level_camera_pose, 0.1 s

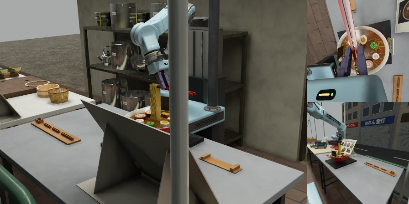R 27 304 1193, 33 89 -33, -72 0 -70, 14. Base. Camera 540, -1 29 96, 100 3 0
R507576548533589467428500430014 B500500500

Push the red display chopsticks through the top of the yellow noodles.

R506576549533589467428500430008
